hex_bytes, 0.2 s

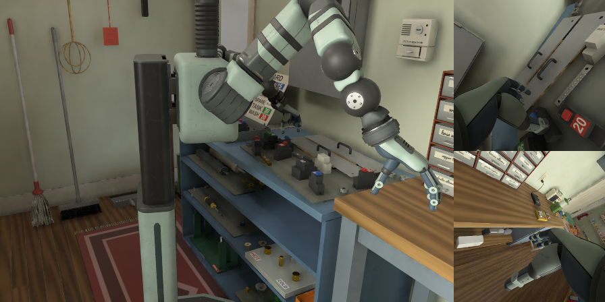R 330 318 658, 0 100 0, 88 0 -48, 81, tips 13 -10 103, 18 89 104, 3 90 105, -11 90 102. L 265 452 1529, 1 100 1, -94 1 -35, 38, tips 12 -4 104, 13 -74 105, 5 -36 62, -9 -34 55. Base. Camera 566, 0 33 94, 100 -1 0

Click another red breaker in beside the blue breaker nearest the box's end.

800800800800800800000800800800800800800800800800800800800AE97567F87FC7EC83386C800800800800800800800800800800800800800800800
